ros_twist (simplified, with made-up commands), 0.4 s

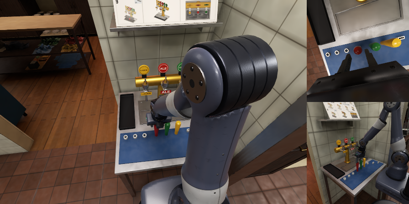R 419 70 144, 29 1 -96, 4 -100 0, 44. Base. Head -8 47. Camera 19 143 756, 67 -9 -74, -13 -99 0

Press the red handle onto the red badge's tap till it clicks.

twist: {linear: {x: 0.028, y: -0.002, z: -0.085}, angular: {x: 0.00, y: 0.00, z: 0.00}}
gripper: {position: 0.044}
cmd_vel: {linear: {x: 0.000, y: 0.000}, angular: {z: 0.000}}
head: {pan: 0.00, tilt: 0.00}
